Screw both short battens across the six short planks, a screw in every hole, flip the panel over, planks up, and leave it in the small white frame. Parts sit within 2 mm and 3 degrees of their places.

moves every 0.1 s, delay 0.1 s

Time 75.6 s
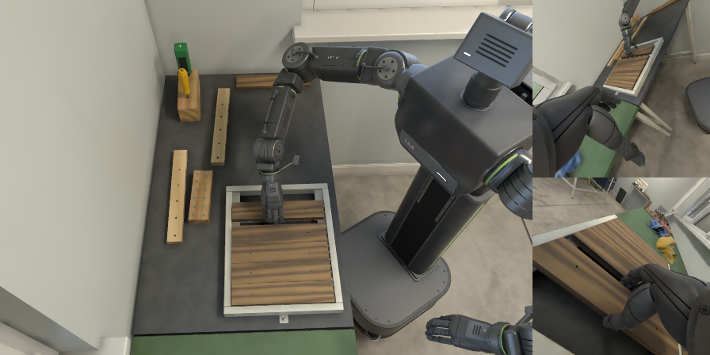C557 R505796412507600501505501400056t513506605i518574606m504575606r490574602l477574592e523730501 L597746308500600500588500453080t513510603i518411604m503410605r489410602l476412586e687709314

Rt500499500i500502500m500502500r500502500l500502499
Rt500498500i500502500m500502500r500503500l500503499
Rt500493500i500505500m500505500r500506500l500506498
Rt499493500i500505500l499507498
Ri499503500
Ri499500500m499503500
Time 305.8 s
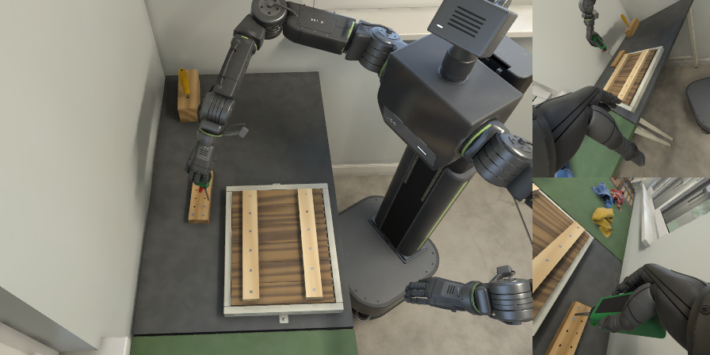C557 R452749412480598507474502403037t518502604i520551608m502552608r488551603l473544593e498686496 L589746328500600500588500453080t513510603i518411604m503410605r489410602l476412586e680709335

hold
hold
hold
hold
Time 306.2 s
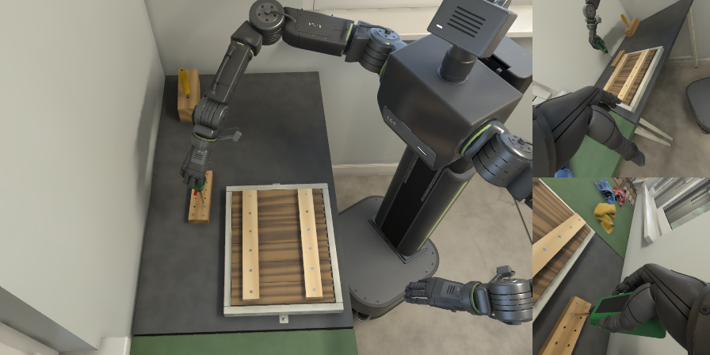C557 R450755412479598507475501403037t518502604i520551608m502552608r488551603l473544593e497689495 L589746328500600500588500453080t513510603i518411604m503410605r489410602l476412586e680709335

hold
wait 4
R501500501500499501500
R501502501
R502504501
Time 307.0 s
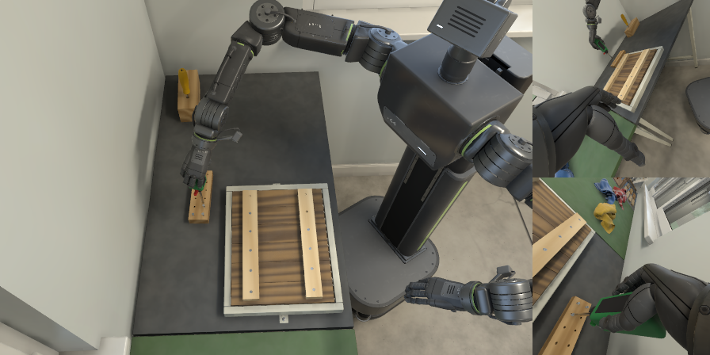C557 R450755412479597507476501403037t518502604i520551608m502552608r488551603l473544593e497689495 L589746328500600500588500453080t513510603i518411604m503410605r489410602l476412586e680709335

R502504501500500501500
R501504501
R501504501
R501505500
